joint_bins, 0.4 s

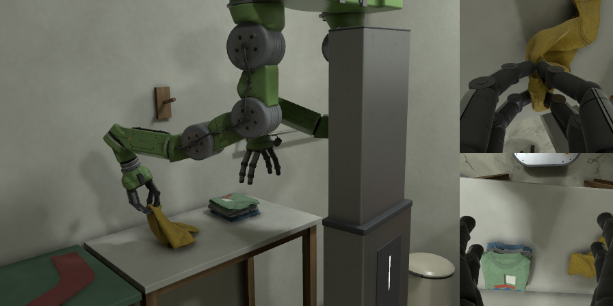R joints -29 -51 74 90 119 149 58, 311 -70 217, 0 0 -100, 0 100 0, 126, tips 18 -74 147, 18 74 147, -18 74 147, -18 -74 147. L joints 15 2 53 40 63 -128 113, 522 244 143, -6 -31 -95, -16 -94 31, 0, tips 19 6 147, 18 -9 148, -18 -7 148, -18 9 148. Torso joints 841. Base. Camera -606 999 579, 69 -70 -20, -72 -70 -4

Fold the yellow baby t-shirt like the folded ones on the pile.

128 128 128 128 128 128 128 255 128 128 128 128 128 128 128 128 128 128 128 128 150 165 96 102 135 136 98 0 128 128 128 128 128 128 128 128 128 128 128 128 128 128 128 128
